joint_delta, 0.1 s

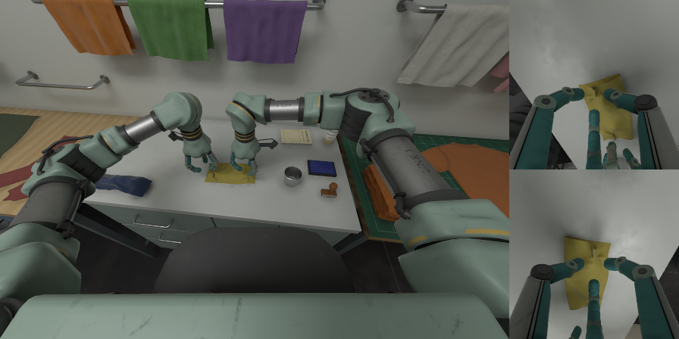R joints 90 8 -99 86 -120 97 77, 496 28 480, 0 0 -100, -88 48 0, 35, tips 0 -25 146, 22 13 146, -22 12 146. L joints 70 36 -69 102 120 -126 -66, 503 184 485, 2 -1 -100, 99 15 1, 34, tips 0 25 147, 22 -12 146, -22 -12 147. Torso joints 346. Base. Head 0 52. Camera 102 1 972, 62 0 -79, 0 -100 0

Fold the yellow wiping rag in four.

R497479514471492519593500t500500500i500499500m500501500 L513533515512516492463501t500500500i500500500m499499500 B500500500
